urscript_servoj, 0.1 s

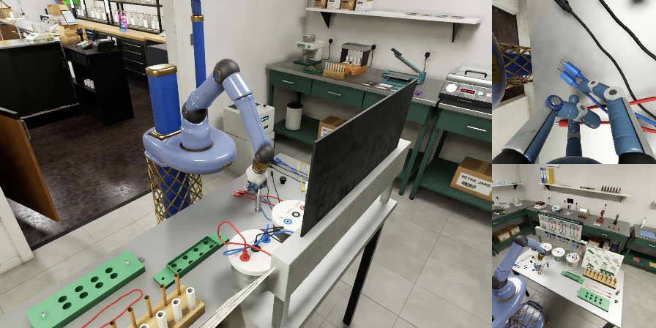R joints 9 42 5 108 10 56 17, 402 16 23, -41 23 -88, 77 -44 -47, 25, tips 0 28 103, 15 9 147, -15 8 147. Torso joints 580. Base. Camera 1103 -832 794, -56 65 -51, 75 66 2
servoj([0.1649, 0.7335, 0.0881, 1.8857, 0.1686, 0.9763, 0.3031])
rq_move(209)
set_thumb([0.000, 0.028, 0.103])
set_index([0.015, 0.009, 0.147])
set_middle([-0.015, 0.008, 0.147])
set_torso([0.580])
set_base([0.000, 0.000, 0.0000])

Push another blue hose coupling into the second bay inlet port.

servoj([0.1642, 0.7403, 0.0878, 1.8846, 0.1685, 0.9690, 0.3024])
rq_move(208)
set_thumb([0.000, 0.029, 0.103])
set_middle([-0.014, 0.009, 0.146])
